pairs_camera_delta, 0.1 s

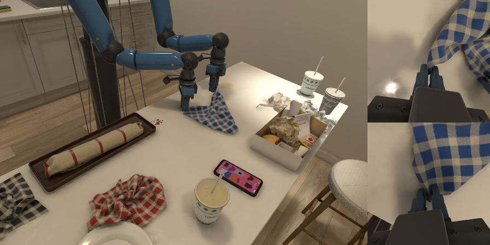R 3 -71 1090, -8 78 62, 19 63 -75, 16. L 142 -164 1158, -8 86 50, -67 32 -67, 9. Base. Camera 1560, 9 -77 -63

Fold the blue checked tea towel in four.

R: position x=-1 y=+2 z=+1 rotation rx=+0.3 ry=+0.0 rz=+0.1 grip=-6 | L: position x=+0 y=+0 z=+0 grip=-1 | base forward=+0 left=+0 turn_left=+0.0
